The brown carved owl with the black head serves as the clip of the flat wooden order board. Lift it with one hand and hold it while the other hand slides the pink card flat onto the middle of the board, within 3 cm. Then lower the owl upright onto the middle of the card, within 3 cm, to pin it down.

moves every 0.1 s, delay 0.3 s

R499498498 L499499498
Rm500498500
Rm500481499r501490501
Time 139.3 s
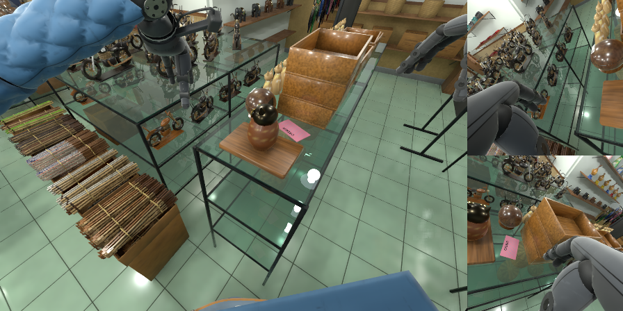C546 R593539336500600500484500599096t517487622i529606624m506607625r482607621e633508245 L469553353500600500517500401096t517513622i529394623m506393625r482393621e408531292

R499499498m500456486r504458495
Ri500499500m500445464r505437468
Rm500459458r504449449
Rm500482469r501478455
Rr500497477
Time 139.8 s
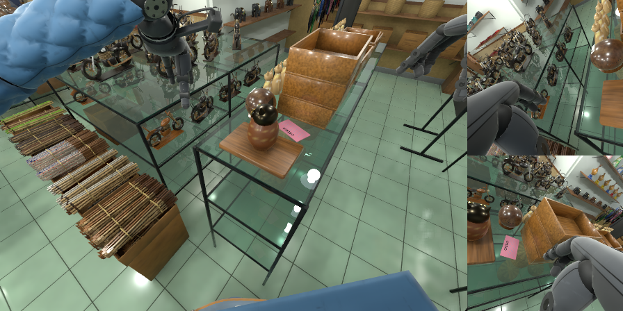C546 R593539336500600500484500599080t517487622i529605624m506562609r486563613e633508245 L469554353500600500517500401096t517513622i529394623m506393625r482393621e408531292

Rm500499494r500500492
Ri500499501m500500496
R499507497501504501500t500506502i499489502 L501499500500501499500
R500522496502510503500t500511502i498484500 L504501502500502497500
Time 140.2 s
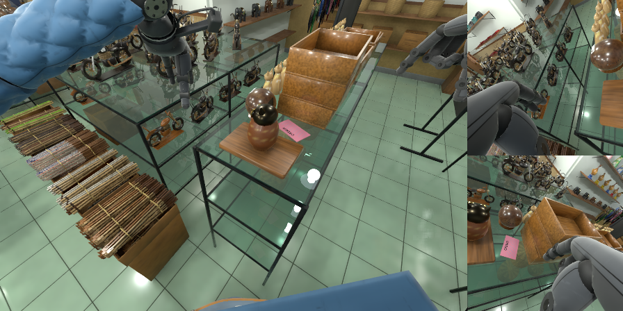C546 R593539336500600500484500599071t517487622i529605624m506544578r487540568e633508245 L469554353500600500517500401096t517513622i529394623m506393625r482393621e408531292

R501533495502514505500t500512501 L508503503500503496500
R501537495502516505500t500511499i499490492 L510503505500504495500
R500539494502518505500t500510494 L510503506500505494500
R500540494503518506500t500509495i500497498 L510504506500505494500
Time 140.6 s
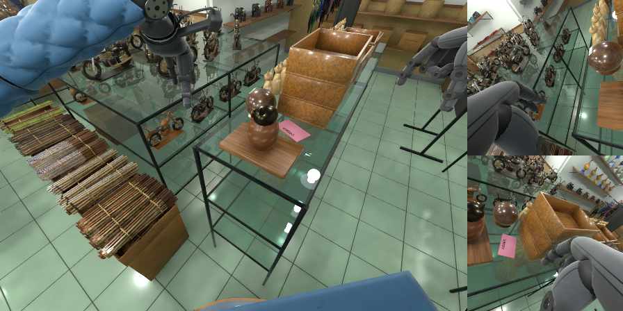C546 R593548335496600502496498600053t517497624i527590624m506544575r487540567e635511242 L472554355503600499514499401096t517513622i529394623m506393625r482393621e408532293

R500540494503517506500t500513501i499489497m500500497r500500498 L511504505500504494500
R500539494502517506500t500499499i500500498m500500499r500501500 L512504505499505494500
R500539494502518506500t500501498i500501500 L512505506499505494500
R500539494502518506500t501508496i500496500m500500499r500500498 L511504506500504494500
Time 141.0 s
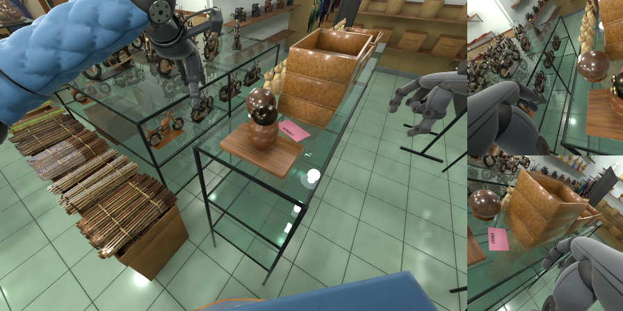C546 R594566334488599508523495597036t517510620i527581619m506544575r487540567e635511239 L477556358512599498507498400096t517513622i529394623m506393625r482393621e410535294

R499538496503518506500t500498497i500503500m500500501r500499500 L511504506500504494500
R498535498503518505500t500499501i500499499m500500501 L511504506500505494500
R496532502503517505500t500504501i500495499m500500498r500500498 L511504506500505494500
R494529506503517506500t500511499i499488497r500500497 L511504506500505494500
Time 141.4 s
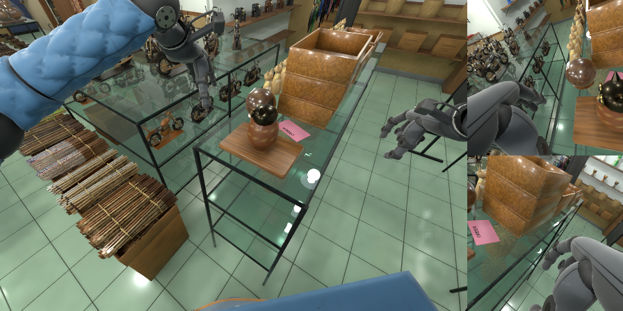C546 R594584332482597515548495588030t518515618i527578618m506544574r487540565e637517243 L483559361520598496499496400096t517513622i529394623m506393625r482393621e413539294

R492525510502518506500t500508499i499493498m500500497r500500497 L511504506500505494500
R491521513502518506500t500502499i500499499m500500497r500500497 L511504506500504494500
R488517518502518505500t500488498i501513502m500500503r500500503 L511505506500504494500
R486513522503518505500 L511504505500505494500
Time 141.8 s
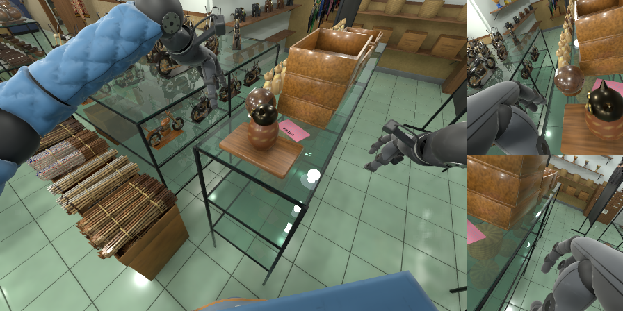C546 R592597336479595524570498572021t517520618i526571615m506544572r487540563e638532252 L488561364528596493491496400096t517513622i529394623m506393625r482393621e415542295

R484509527503517505500m500500504 L511504506500505494500
R482505531502515505500 L511504506500504494500
R478503536502511504500 L511504506499504495500
R475502541 L511504506499505495500
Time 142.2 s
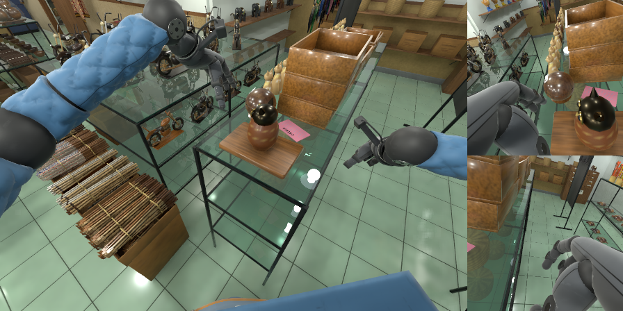C546 R586604346478592533586502551038t517509616i527583617m506544574r487540566e633555265 L494563367536593490483496401096t517513622i529394623m506393625r482393621e419545296

R474502544 L512504505500505494500
R474502546e462518538 L512504505500504494500
R474503545e461512536 L511504505500504494500
R475504545e460508534 L511504506500505494500
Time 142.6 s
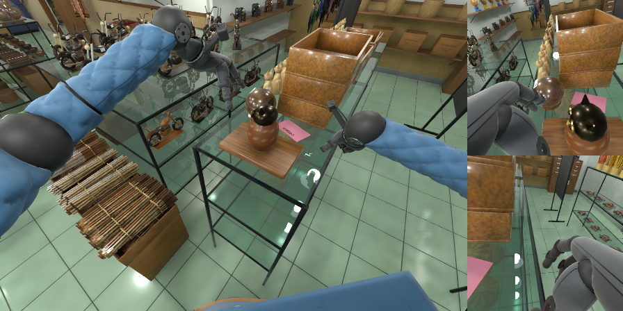C546 R576606364478591536591505542039t517508616i527584617m506544575r487540566e619571281 L500566371543589486476497403096t517513622i529394623m506393625r482393621e425547296

R476508544e459506531 L511504506500505494500e515498501
R477510542e459503528 L512504505500504494500e515494501
R480511535 L509503504500503495500e515495502
R485508527 L508502503500503496500e516495501
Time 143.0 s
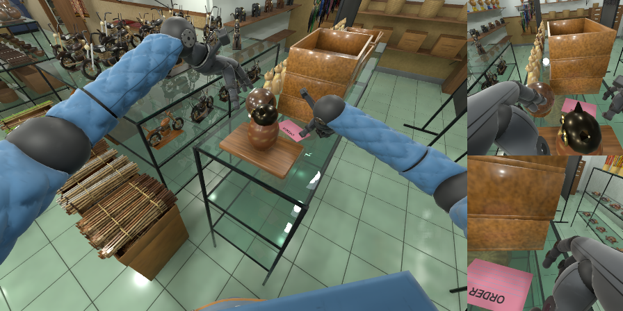C546 R566608384478591536591505542039t517508616i527584617m506544575r487540566e602575296 L506568374549585482469498405096t517513622i529394623m506393625r482393621e431548297

R491505516 L505501501500502497500
R497500506 L502499499
hold
R500498498
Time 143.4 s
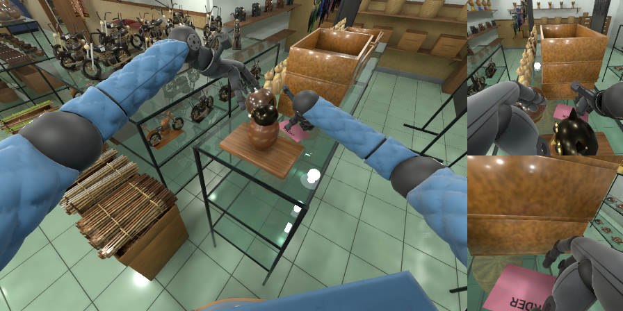C546 R559613397478591536591505542039t517508616i527584617m506544575r487540566e590575303 L510570376554582480465500406096t517513622i529394623m506393625r482393621e436546297

hold
hold
hold
R499498498 L498498496
L497498495
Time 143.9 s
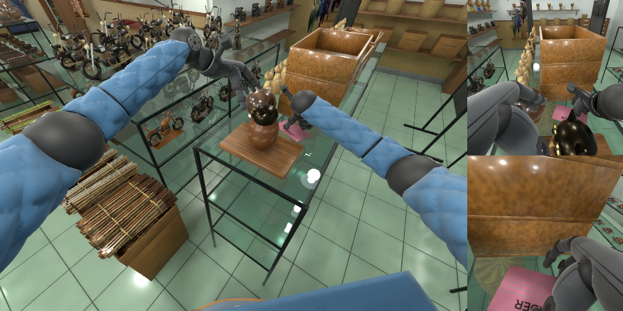C546 R559613397478591536590505542039t517508616i527584617m506544575r487540566e590575303 L510570376554582480465500406096t517513622i529394623m506393625r482393621e436546297

R499497498
L498498498
hold
Rt500500501i500501501
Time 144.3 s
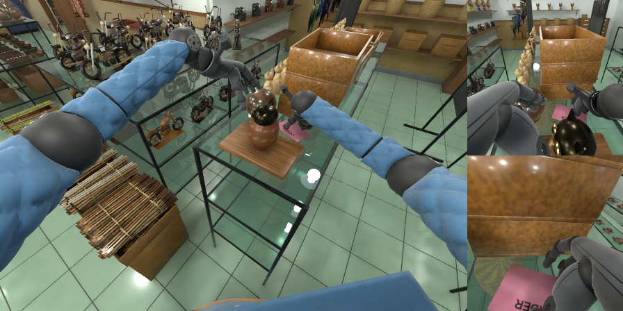C546 R559613397478591536590505542039t517508616i527584617m506544575r487540566e590575303 L510570375554582480465500406096t517513622i529394623m506393625r482393621e435547297

Rt500497505i500504505 L504505495
Ri500504505 L512516492e504502501
L518526490500501500500e505502500
L520529490e508505499
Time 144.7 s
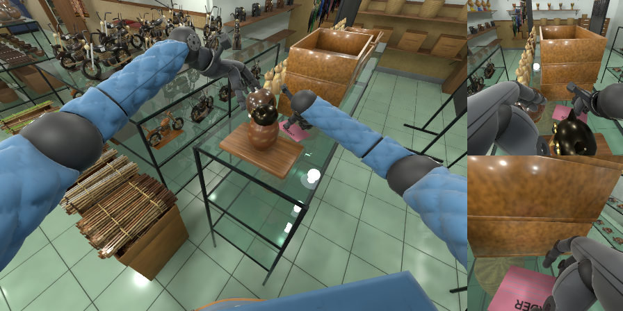C546 R559613397478591536590505542041t517507617i527586619m506544575r487540566e590575303 L510570375554582480465500406096t517513622i529394623m506393625r482393621e435547297

Rt500499501 L518528490e508505499
L514522492e508503499
L508512494e508503500
R499498498 L503504496e505501499
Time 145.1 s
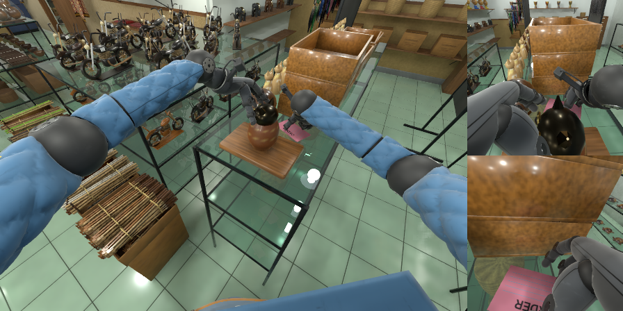C546 R559613397478591536590505542044t517505621i527588622m506544575r487540566e590575303 L519583372554582479464500407096t517513622i529394623m506393625r482393621e437549297

hold
Lm500501500r500501500
Lt500495502i499506501m500506500r501506500
Lt500489502i499511501m500512500r501512500
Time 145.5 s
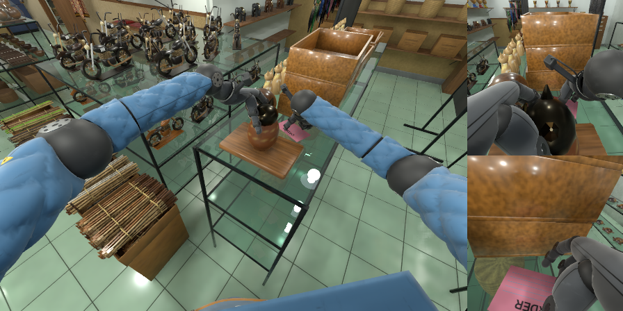C546 R559613397478591536590505542045t517505621i527588622m506544575r487540566e590575303 L522587371554582479464500407096t517513622i529394623m506393625r482393621e438549297

Li499512501m500512500r501512500
Lt500489500i499512500m500512500r501512500
Lt499500500i500501500m500503500r501507500
Lt500487502i500507501m500502500r500502500
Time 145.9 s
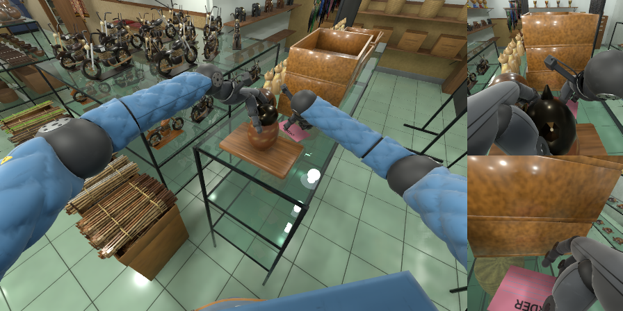C546 R559613397478591536590505542045t517505621i527588622m506544575r487540566e590575303 L521587371554582479464500407085t517504624i528403625m506404625r483404621e438549297

Lt502473502i499513502m500505500
Lt502463500i499519501m500508500
L499497498t502467500i499520501m500509500r500501500
L499494498t502468499i498522501m500511500r500506500
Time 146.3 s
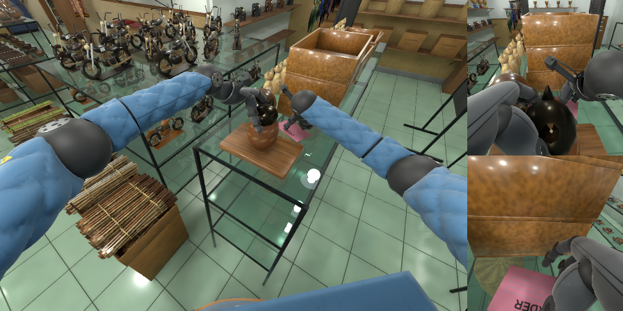C546 R559613397478591536590505542045t517505621i527588622m506544575r487540566e590575303 L521587371554582479464500407080t516501624i528405625m506405625r483409621e438549297

L500487498i498522500e502490501
L499479498e500483501
L493474500t504468499m500511499r500506500e499484501
L485473503e499490501
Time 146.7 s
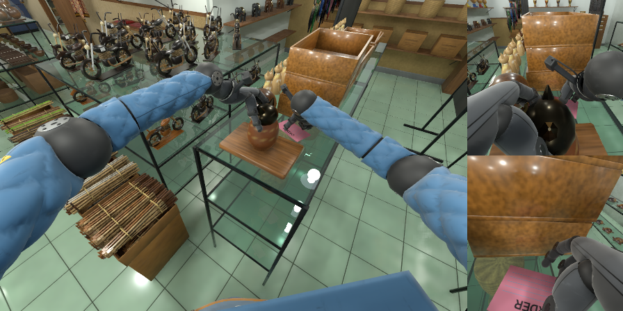C546 R559613397478591536590505542045t517505621i527588622m506544575r487540566e590575302 L521585371553582479464500407078t515499624i528405625m506405625r484410621e438547297

L476478508e497494500
L469486512
L465492513
L465493513t504468499r500504500e500495500
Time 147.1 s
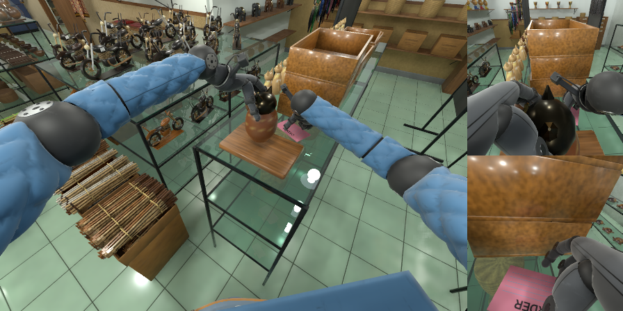C546 R559613397478591536590505542045t517505621i527588622m506544575r487540566e590575303 L516575373554582479464500407078t516500624i528405625m506406625r484411621e435542297

L468494511e503494500
L473493509e508495500
L482495505e511498500
Le508497500
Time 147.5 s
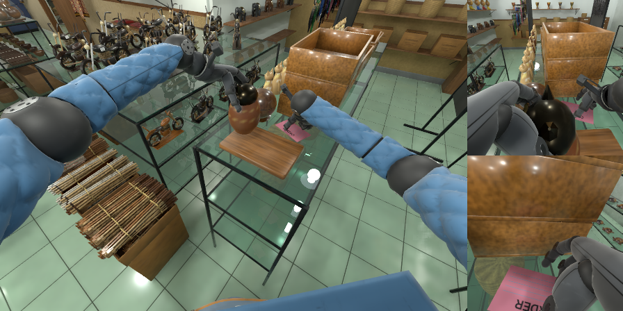C546 R559613397478591536590505542045t517505621i527588622m506544575r487540566e590575302 L502573380554582479464500407078t517500624i528405625m506406625r484411621e434540297

L498498497
hold
hold
hold
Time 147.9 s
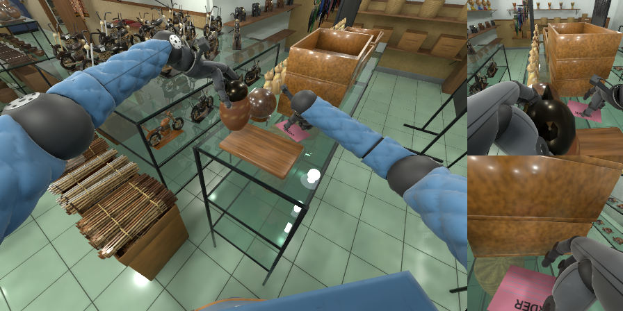C546 R559613397478591536590505542045t517505621i527588622m506544575r487540566e590575302 L498573382554582479464500407078t517500624i528405625m506406625r484411621e435539297

hold
R499498498 L499497495
L499497494
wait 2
R499499498
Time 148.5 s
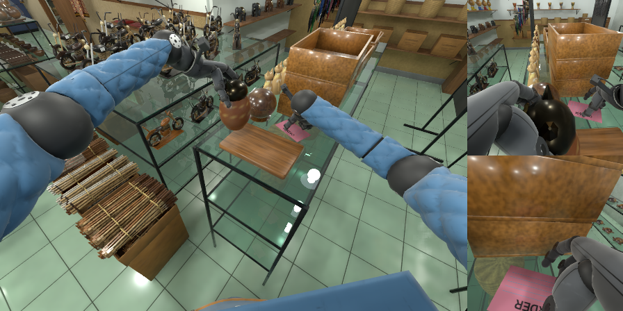C546 R559613397478591536590505542045t517505621i527588622m506544575r487540566e590575302 L498573382554582479464500407078t517500624i528405625m506406625r484411621e434539297

R498505498
R497511498
R497512498
R498509498500500500500
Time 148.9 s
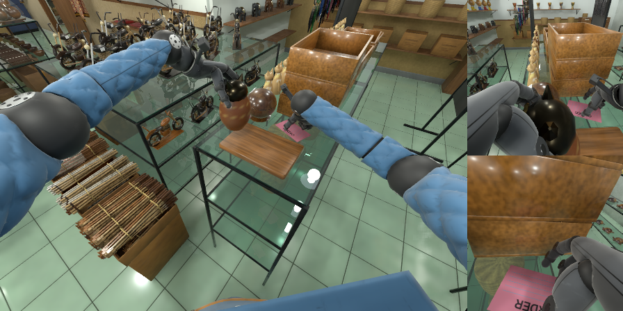C546 R559613397478591536591505542045t517505621i527588622m506544575r487540566e590576302 L498573382554582479464500407078t517500624i528405625m506406625r484411621e434539297

R499506498
R499508498499500499500t499502498i500497497
R499510498t499505493i500495493
R499511498i500495493
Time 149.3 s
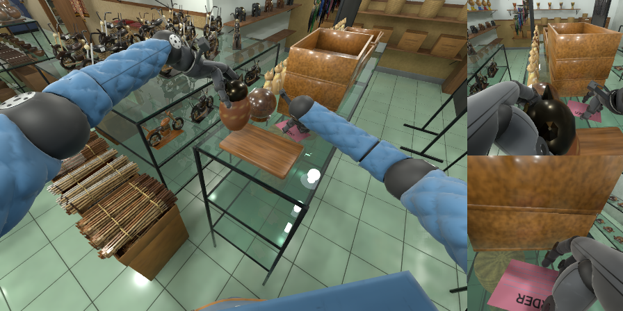C546 R558617397478590537590505542045t518504621i527588622m506544575r487540566e589577302 L498573382554582479464500407078t517500624i528405625m506406625r484411621e434539297

Rt499506493i500496493
R502507498t498504499i500498501
Rt498505502i499493502m500500499r500500499
R502504497t498506503i499491502m500500497r500500497
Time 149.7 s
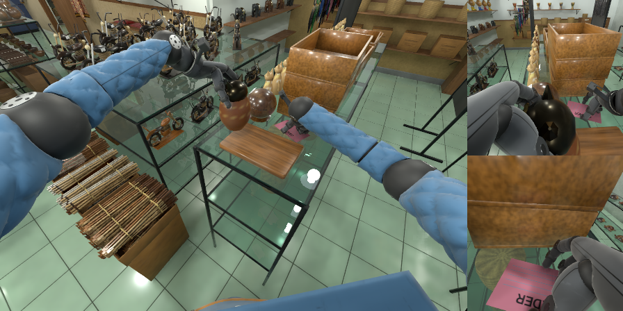C546 R558618397477590536590506543041t519507615i527585615m506544575r487540566e589578302 L498573382554582479464500407078t517500624i528405625m506406625r484411621e434539298

R501503497t498507501
R500500497t498508499i499492498m500500497r500500497
R500495497m500500497r500500497
R500488497
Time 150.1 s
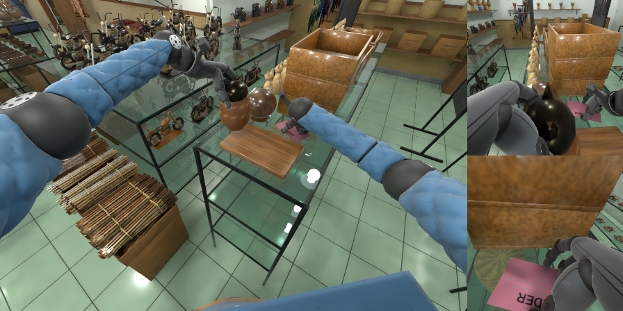C546 R558618397478590537591505542041t519507616i527584617m506544573r487540564e588578302 L498573382554582479464500407078t517500624i528405625m506406625r484411621e434539298

R500480498t500507499m500500497r500500497
R499477498
R499484498t502506499m500500497r500501497
hold
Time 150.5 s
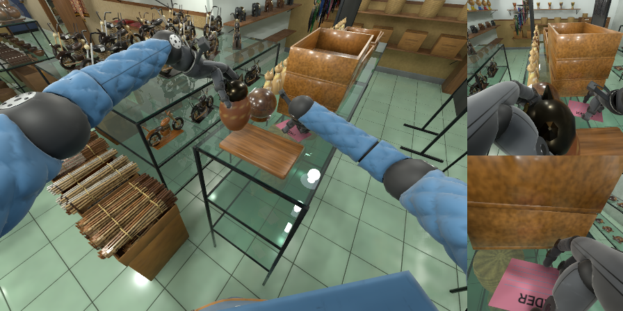C546 R558615396479591536591505542040t516509616i527586616m506544570r487540561e589576302 L498573382554582479464500407078t517500624i528405625m506406625r484411621e434539297

Rt502506499m500500497
Rm500500497r500501499
R498498498
R491496493500497500500
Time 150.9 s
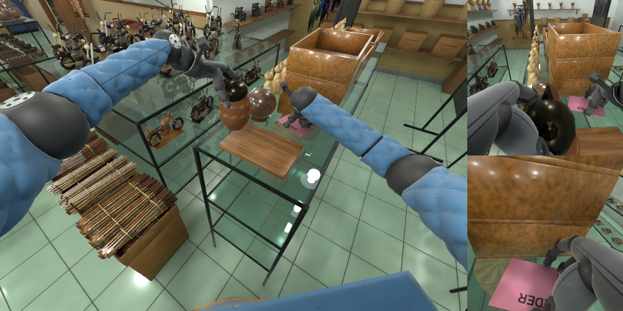C546 R558611397479591536591505542040t517508616i527586616m506544566r487541558e589575303 L498573382554582479464500407078t517500624i528405625m506406625r484411621e434539297

R483494486500493500500m500501499r500501499e504499498
R475495480501489500500e507501496
R470496476501486500500
R466500473500485500500
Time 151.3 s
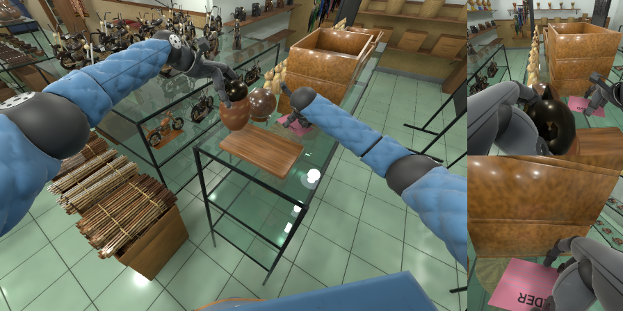C546 R556610395477591535589505545040t518508616i527586616m506544564r487542557e590575302 L498573382554582479464500407078t517500624i528405625m506406625r484411621e434539297

R464503473500485500500 L498497497
R466506474500485500500t502507499 Lt504468499r499503500
R470506477500487501500
R472505478e494505500
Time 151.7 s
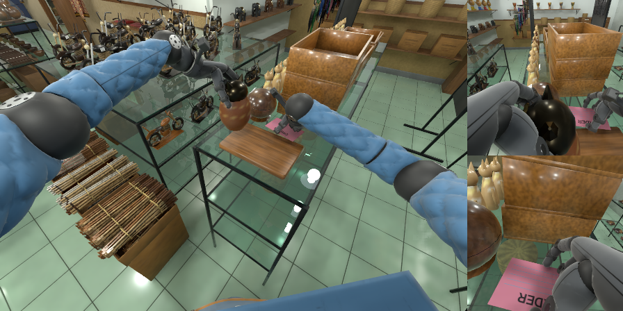C546 R542610385471591530578504562041t518508616i527586616m506545563r486543556e593578299 L498573382554582479464500407078t517500624i528405625m506406625r484411621e434539297

R472502479500498500500
R476500481
R481500485t501505499i499493499
R489499491t500502500i500497500
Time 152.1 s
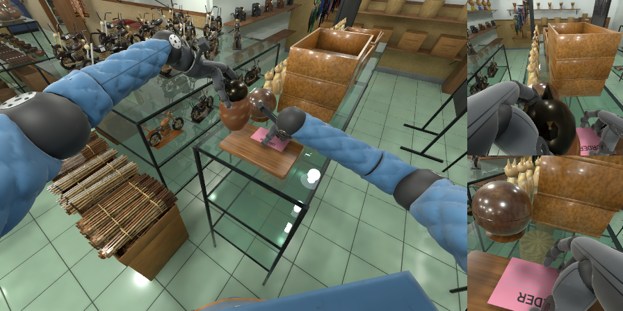C546 R529612375466590526568504573041t519508616i527586616m506545563r486543556e591581299 L498573382554582479464500407078t517500624i528405625m506406625r484411621e434539297

R496498496t500499501i500500501
R499495498t500499502i500501502
R501491498t499497503i500503503
R506482496500500500500t499496506i500506508m500499503r500499503
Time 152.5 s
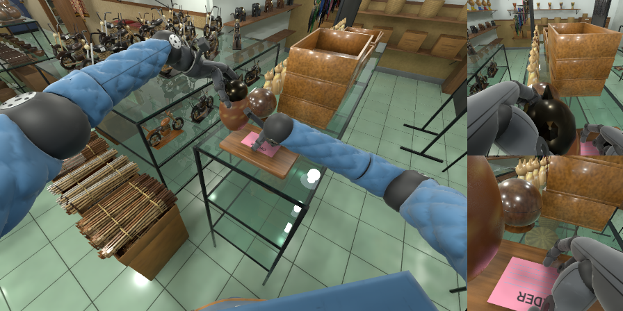C546 R523613370466591526568504573041t520508616i527586616m506545563r486543556e588582299 L498573382554582479464500407078t517500624i528405625m506406625r484411621e434539297

R515475494t498495506i500503507m500498507r500499505
R528475492i500501504m500499508r500500506
R540480491m500500507r500499506e535486488
R547485490i500499500m500501505r500499505e540484483
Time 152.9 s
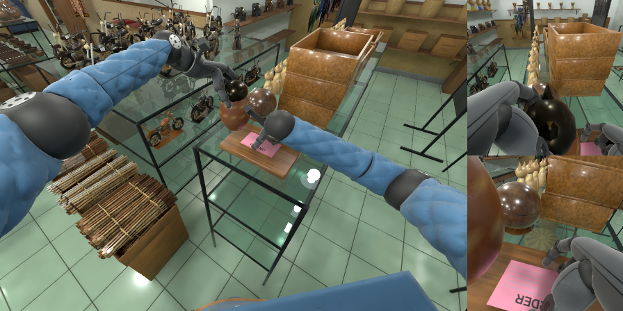C546 R525607370466591526568504573048t519504621i528592623m506544565r487542558e591580299 L498573382554582479464500407078t517500624i528405625m506406625r484411621e434539297

R549488491m500500503e540484479
R549489491r500499502
R548489491m500500501 Lt502469499i499521501r499503501
R545490491
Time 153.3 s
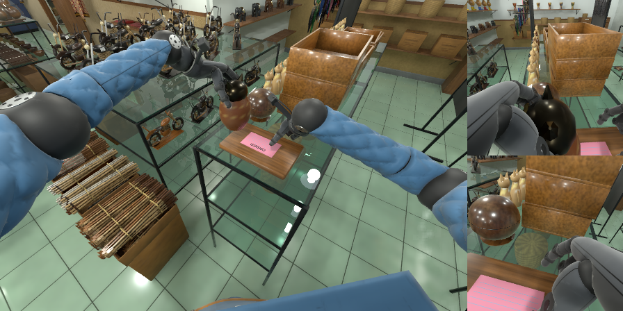C546 R543600366466591526568504573049t517502624i528591625m506544574r487541565e608574292 L498573382554582479464500407078t517500624i528405625m506406625r484411621e434539297

R539491492
R523493495 Li499522501r499504500
hold
hold
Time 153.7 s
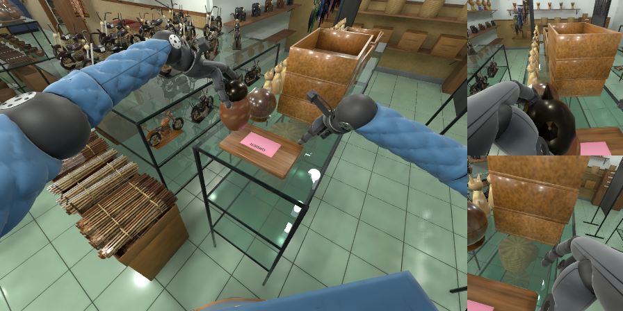C546 R563596363466590526568505573049t517502624i528591625m506544575r487540567e622566280 L497573382554582479464500407078t517500624i528405625m506406625r484411622e434539297

R498499499
hold
hold
R500499498
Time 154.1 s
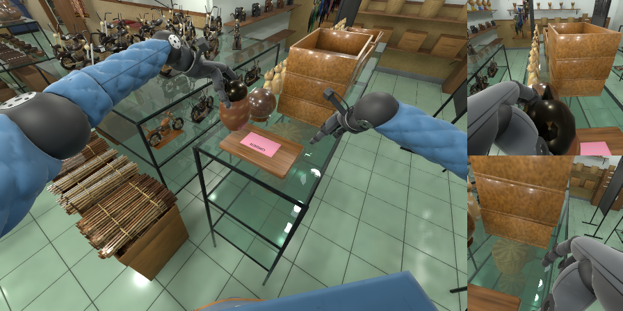C546 R567595363466591526568505573049t517502624i528591625m506544575r487540567e624565279 L497573382554582479464500407078t517500624i528405625m506406625r484411621e434539297

hold
hold
hold
L506499493
